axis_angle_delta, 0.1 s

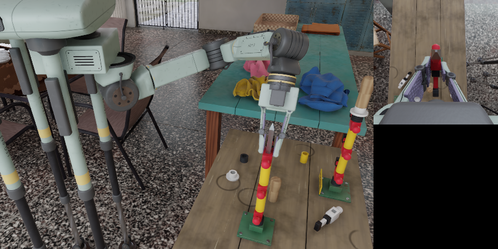R 650 -293 271, -17 -45 -88, -94 35 0, 22. Base. Camera 463 -884 697, -2 85 -52, 100 1 -2

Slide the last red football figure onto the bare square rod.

position: -0.1 0.0 -0.5; rotation: 0.96 0.13 -0.24 0.2; gripper: 3.4
base: 0.0 0.0 0.0
